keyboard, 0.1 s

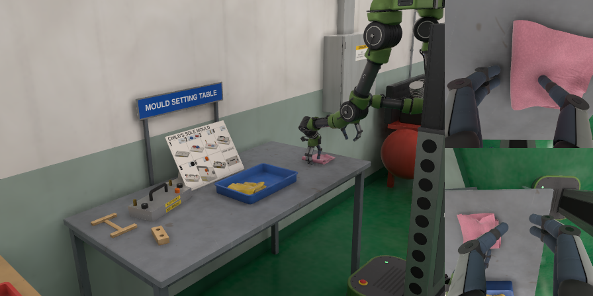R 699 697 2313, 0 100 0, 76 0 -65, 35, tips 0 -26 146, 12 25 146, -12 25 146. L 489 815 2302, 2 100 2, 72 -2 70, 63, tips 0 42 145, 12 -38 147, -12 -39 147. Base. Camera 833, -2 30 95, 100 5 0

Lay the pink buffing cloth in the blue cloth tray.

L> a2 s2 x1 thumb 0 -1 0
